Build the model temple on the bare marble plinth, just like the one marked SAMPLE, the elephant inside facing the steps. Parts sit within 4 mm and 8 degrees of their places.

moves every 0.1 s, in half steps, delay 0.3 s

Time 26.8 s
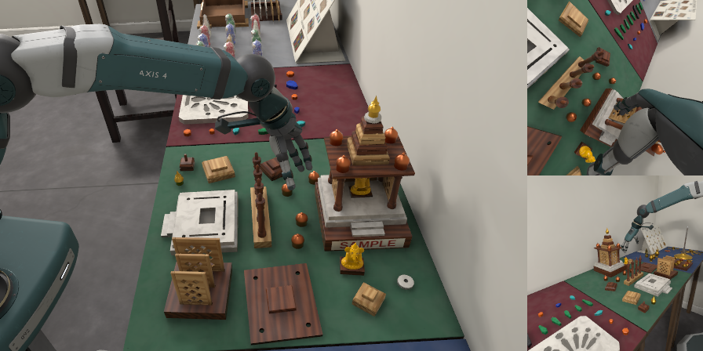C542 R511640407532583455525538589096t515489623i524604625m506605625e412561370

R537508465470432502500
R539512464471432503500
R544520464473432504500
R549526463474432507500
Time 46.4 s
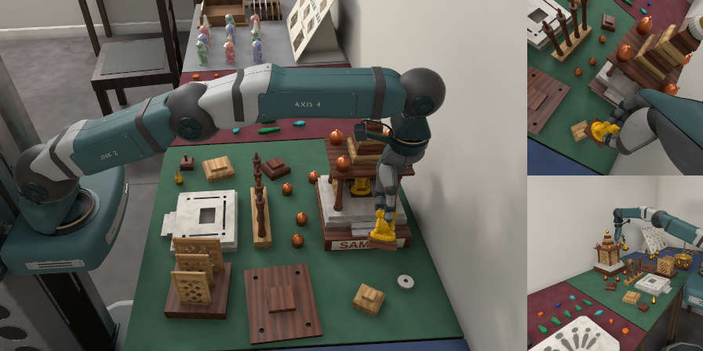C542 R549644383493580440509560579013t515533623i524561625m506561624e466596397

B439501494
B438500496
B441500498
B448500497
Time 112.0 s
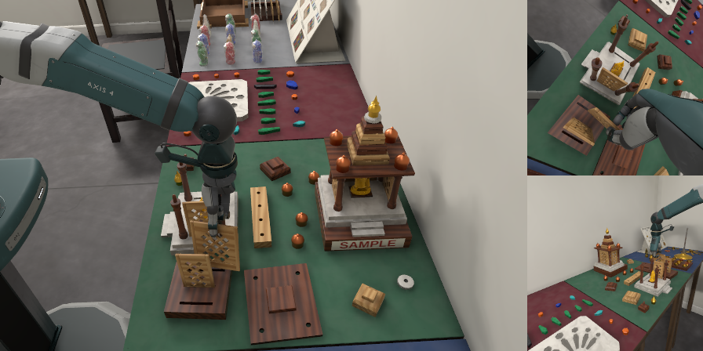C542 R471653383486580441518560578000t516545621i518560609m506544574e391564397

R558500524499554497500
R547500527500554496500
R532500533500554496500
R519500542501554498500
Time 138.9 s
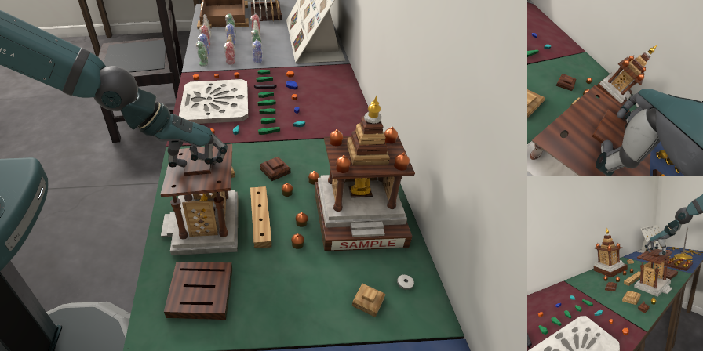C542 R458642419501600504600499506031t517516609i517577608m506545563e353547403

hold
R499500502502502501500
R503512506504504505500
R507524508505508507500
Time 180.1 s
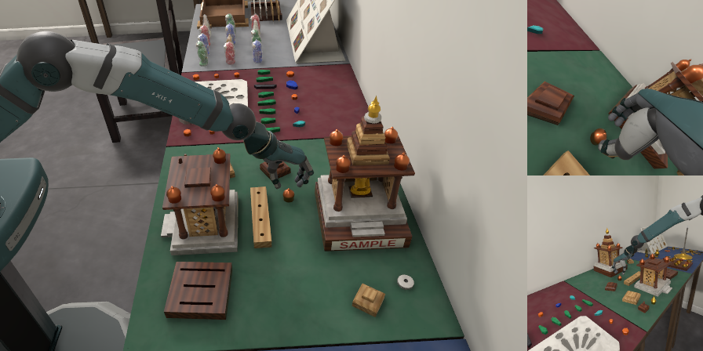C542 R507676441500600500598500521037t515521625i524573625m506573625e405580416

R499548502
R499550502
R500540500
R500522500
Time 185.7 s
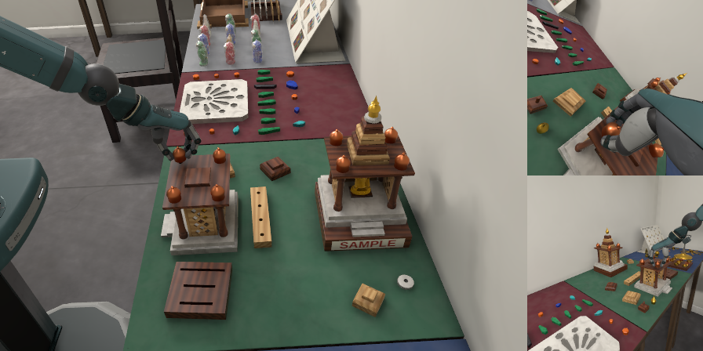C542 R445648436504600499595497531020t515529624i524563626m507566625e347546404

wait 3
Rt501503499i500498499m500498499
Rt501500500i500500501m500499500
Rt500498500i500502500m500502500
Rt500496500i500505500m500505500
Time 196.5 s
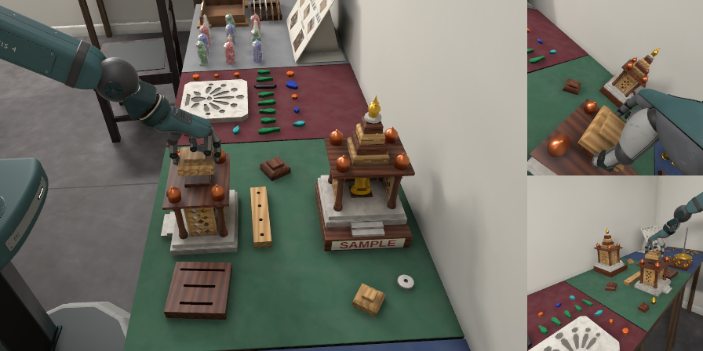C542 R458641422499600507600501504048t514502624i515586625m506545563e353547404

hold
R500500500
hold
R499502502501502498500t502515500m500500499
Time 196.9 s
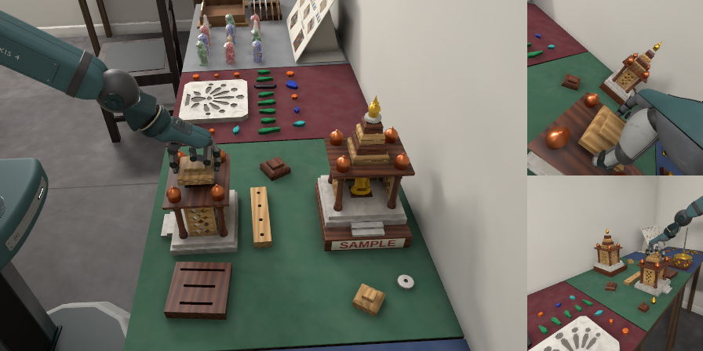C542 R458645421499600506600501504048t514502624i515586625m506545563e354548404

R500506504
R500510504503502499500
R501516503
R499518502
R500516500
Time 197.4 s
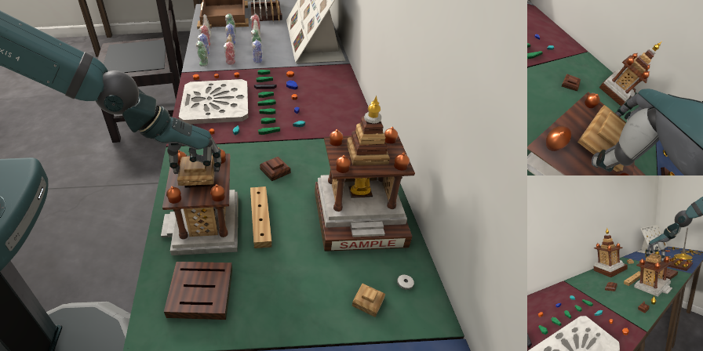C542 R458646421500600507600500503048t515502624i515586625m506545563e355548404

R500510500
hold
hold
hold
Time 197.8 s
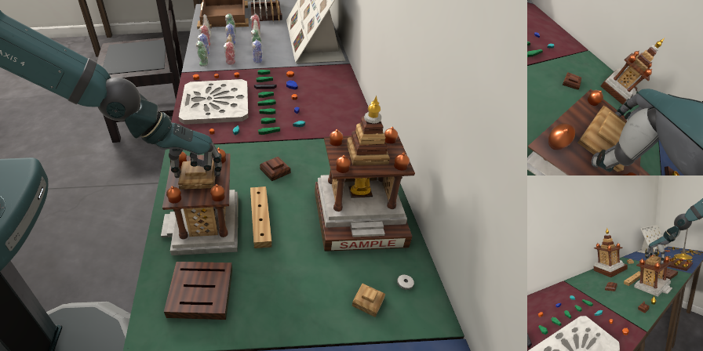C542 R458649422500600508600500502048t515502624i515586625m506545563e356548404

hold
R500502500t501512501i501489500
Rt500504500i500496500
Rt500499500i500501500
Rt500497500i500503500
Rt500495500i500505500
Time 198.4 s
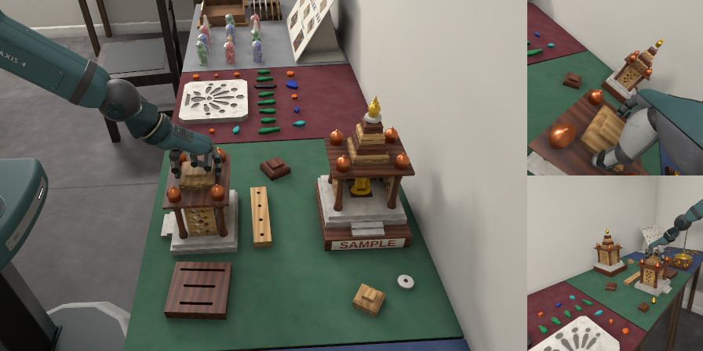C542 R458649422500600508600500503048t515502624i515586625m506545563e357548404

Rt500492500i500511500m500499505
Rt500497500i500508500m500498507
Rt500501500m500499508
Rm500500506
Rm500500505
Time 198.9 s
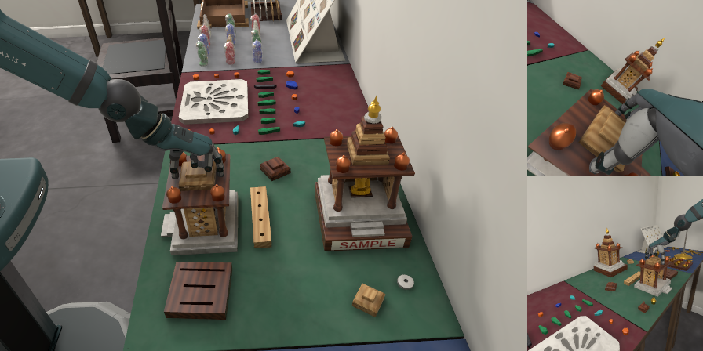C542 R458650422500600508600500502061t515494624i515595625m506544565e357548404

hold
hold
hold
R501480503
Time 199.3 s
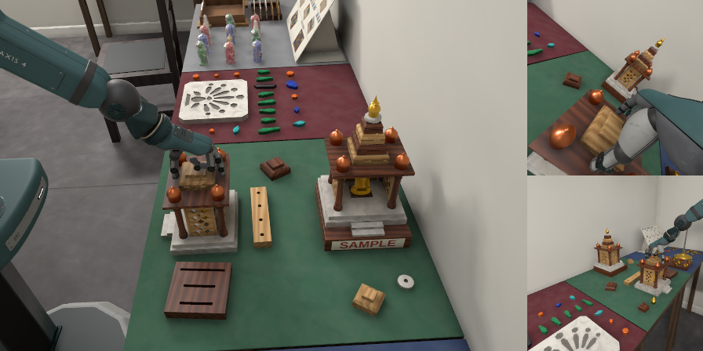C542 R458650422500600508600500502058t515497624i515597625m506543573e357548404

R505460507500498500500
R513448523496490498500
R524450540495482497500
R540460562492476498500
R553476576492474498500
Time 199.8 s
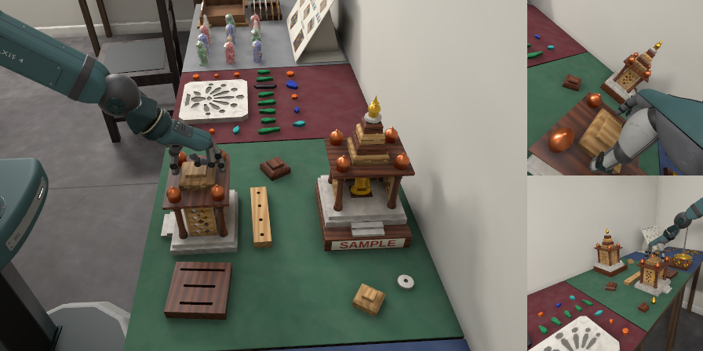C542 R459646422500600508600500503058t515497624i515597625m506543574e355548404

R563490581492474498500
R570498582493476496500
R573510580495480497500
R574520578495482497500
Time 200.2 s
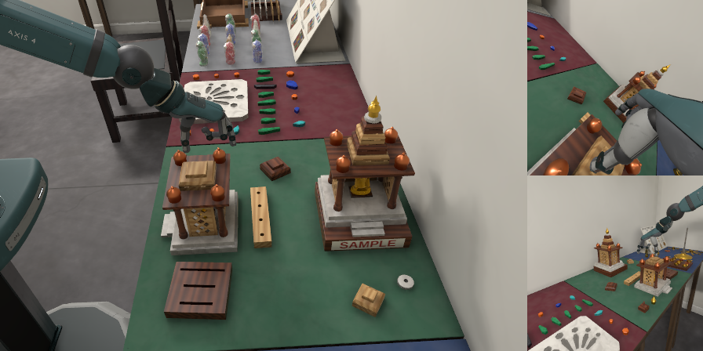C542 R466637433501600502598499519058t515497624i515597625m506543574e360549406

R572534574495482497500
R565546570496484495500
R559560563496486495500
R551570557496486495500
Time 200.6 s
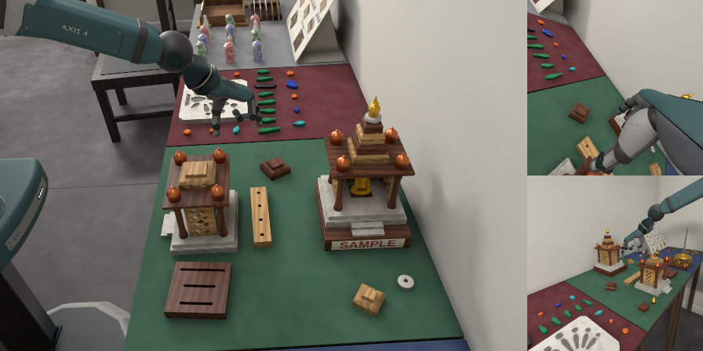C542 R481639449502600497594500534058t515497624i515597625m506543574e375555413

R541580547496488495500
R530586537496488495500
R522592527496488495500
R515592519496490495500
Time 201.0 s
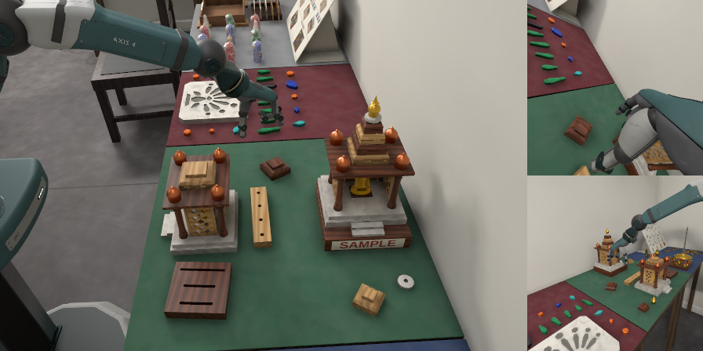C542 R494650463504600493590500544058t515497624i515597625m506543574e390566421

R508576511
R502554505
R499528502
R500510500500500500500
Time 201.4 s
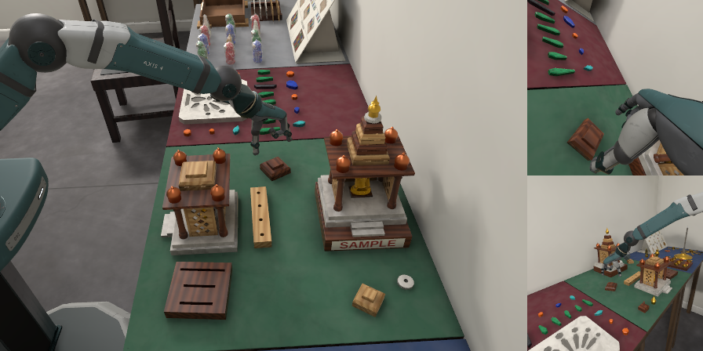C542 R499669469507599490586499552058t515497624i515597625m506543574e399577426

hold
hold
hold
hold
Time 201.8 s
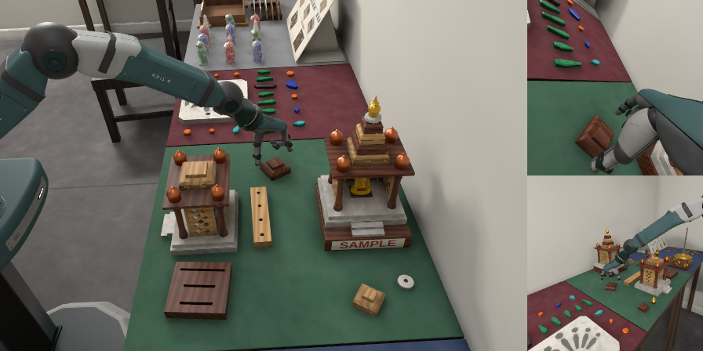C542 R499676469507599490585499552058t515497624i515597625m506543574e402580427

R501508498t500505500i500495500
R504518497499500502500
R504532497t500501500i500499500
R501542498t500508501i500493501m500500499
R498538499t500501500i500499500m500501500
R500528500t500508500i500493500m500500499
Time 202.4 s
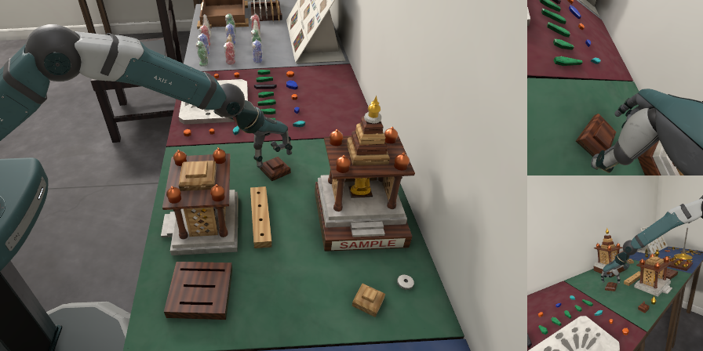C542 R500679469507599489585500552052t515501624i515592625m506543574e403581428

R500514500t501512500i501489500m500500497
Rt500498500i500502500m500500501
Rt500493500
R500500500t500491499i500508499m500500502
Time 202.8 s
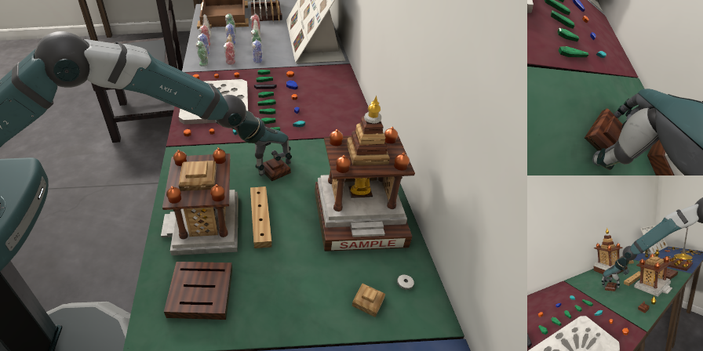C542 R500686469506599489585500552044t515506625i515587626m506544573e405585429

Rt500496499i500503499
Rt500499500
Rt500506500i500494500
hold
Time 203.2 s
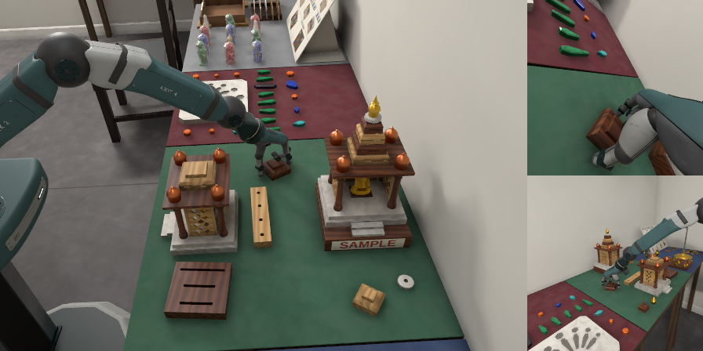C542 R500686469506599489585500552050t515502624i515591625m506544574e405585429

Ri500494500
Rt500505500i500494500
Rt500505500i500494500
Ri500495500
Rt500501500i500498500
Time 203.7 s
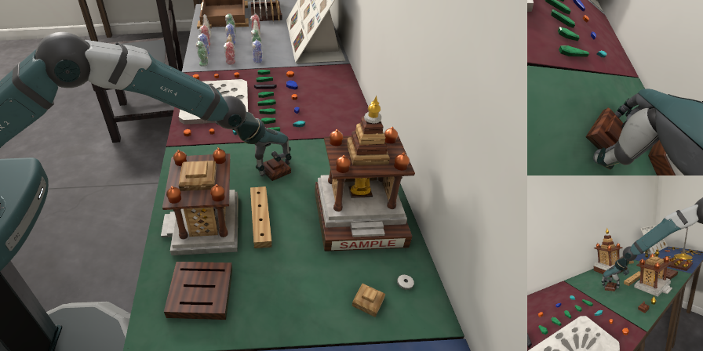C542 R500686469507599489585500552043t515507624i515586625m506544574e405585429

Rt500504500i500495500m500500498
Rm500500497
Rt500505500i500494500m500500497
Rt501506500m500500497
Rm500500497
Rm500500497
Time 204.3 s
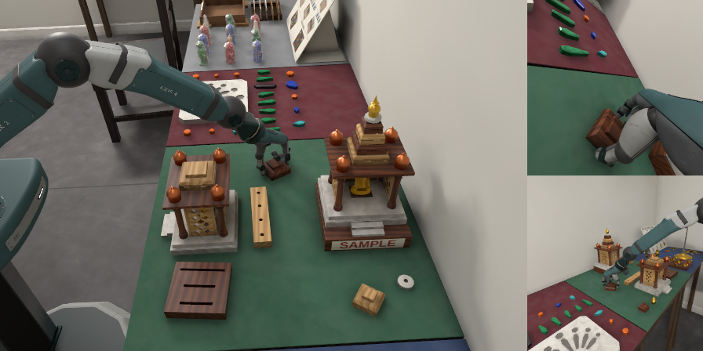C542 R500686469507599489585500552038t515509624i515582625m506544572e405585429

R501500498504504502500
R501500498509514505500t500506500m500500498
R502500496514522507500
R502500496517526507500
R502500496517526507500
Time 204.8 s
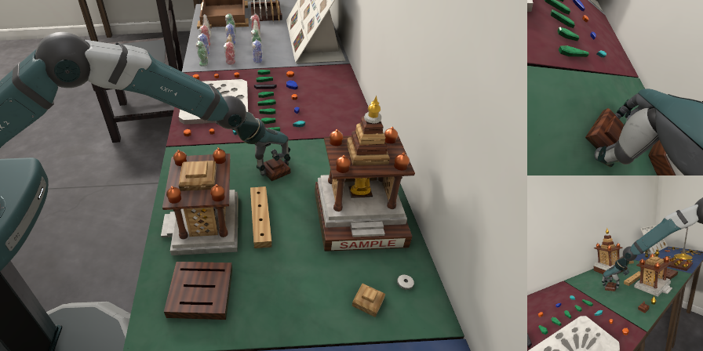C542 R500686469506599490586500551038t515509624i515582625m506544568e405585429

R500500496515524506500
R502500496512518504500
hold
hold
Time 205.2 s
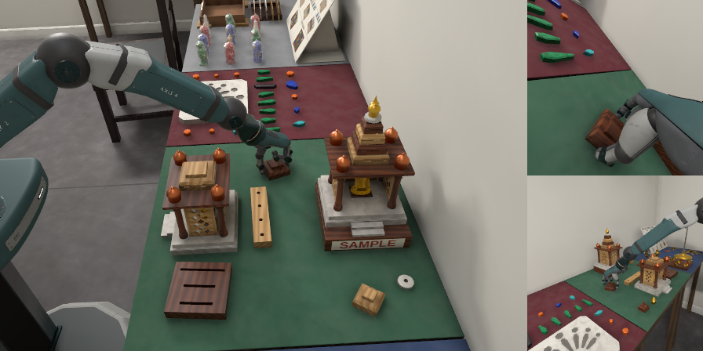C542 R500686469500600501593500536038t515510624i515582625m506544567e405585428

R500500500500500500500
hold
R500488500t500509499i501491499m500500499
R498468499t501514499i502486499m500501498
R499442497m500501498
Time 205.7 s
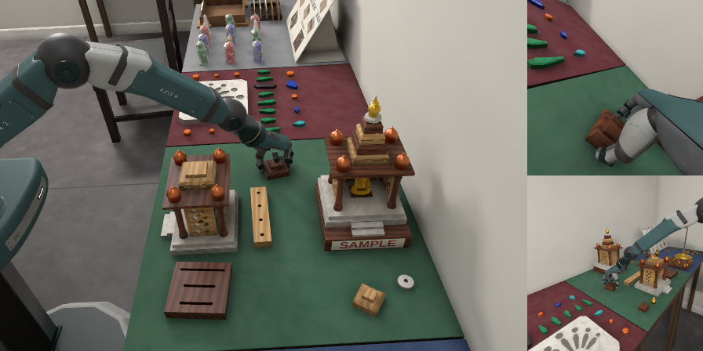C542 R500686469498600506596500528038t515510624i515582625m506544567e406585427

R498416495t501514499i501485499m500501498
R496400491500502500500m500500498
R491392484i501486498
R485392476500504500500
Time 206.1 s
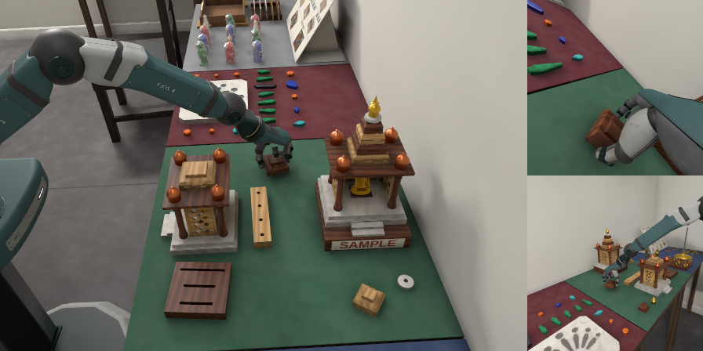C542 R500680468498600506596500528037t515510624i516581626m506545565e404582427

R481396467
R475404457499506502500
R466414448499506502500
R458430439499508502500
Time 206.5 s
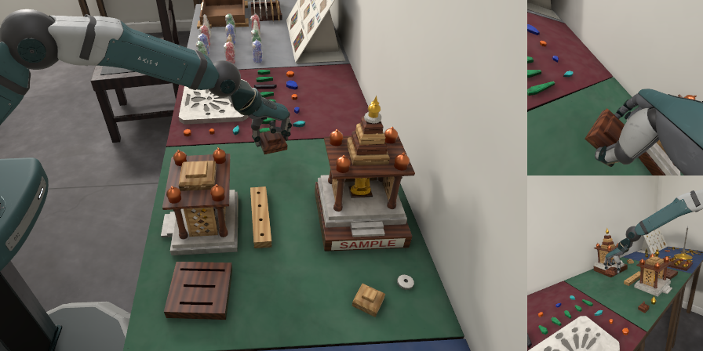C542 R498658465499600506596499526037t515510624i515580625m506545563e396572423

R449448430499510502500
R441466423499510502500
R434480420499512502500
R429492417499512502500
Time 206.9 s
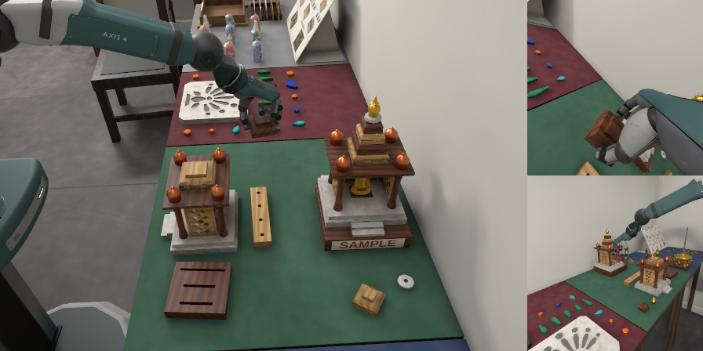C542 R491640455499600506598500522037t515510624i516580625m506545563e384561416

R424500417499512502500
R422506420499512502500
R421510427499512502500
R431514438499512502500
